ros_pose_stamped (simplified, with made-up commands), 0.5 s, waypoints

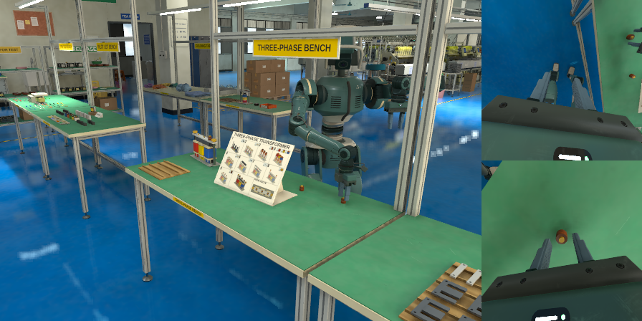R 560 -181 836, 0 0 -100, 99 12 0, 41. L 421 123 1124, 0 0 -100, 0 -100 0, 43. Base. Camera 2025 -901 1506, -94 15 -30, 16 99 0
right_pose: {position: {x: 0.5597, y: -0.1806, z: 0.8356}, orientation: {x: -0.664, y: -0.747, z: 0.000, w: 0.001}}
right_gripper: {position: 0.0411}
left_pose: {position: {x: 0.4207, y: 0.1229, z: 1.1242}, orientation: {x: -1.000, y: -0.001, z: -0.001, w: 0.002}}
left_gripper: {position: 0.0433}
base: {forward: 0.0000, left: 0.0000, turn_left: 0.000}

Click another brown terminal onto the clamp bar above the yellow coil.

right_pose: {position: {x: 0.5597, y: -0.1804, z: 0.8355}, orientation: {x: -0.665, y: -0.747, z: -0.001, w: 0.001}}
right_gripper: {position: 0.0011}
base: {forward: -0.0001, left: 0.0000, turn_left: 0.000}
